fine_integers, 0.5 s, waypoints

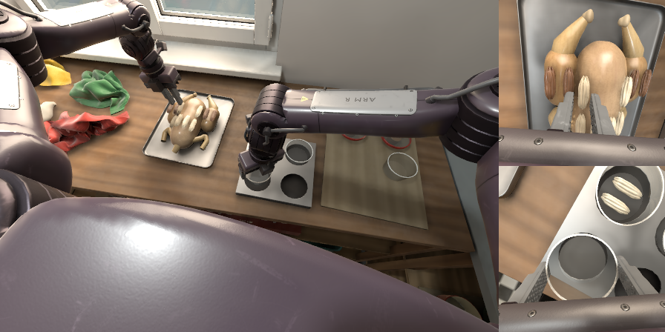R 398 100 88, 10 10 -99, 70 -71 0, 86. L 547 454 105, 2 -21 -98, 10 -97 21, 21. Base. Camera 117 26 661, 44 16 -89, 34 -94 0
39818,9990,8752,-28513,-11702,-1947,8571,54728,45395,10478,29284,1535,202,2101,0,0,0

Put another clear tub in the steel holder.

39848,9723,8645,-28519,-11694,-1942,8000,54749,45110,10540,29271,1635,198,2101,0,10,3
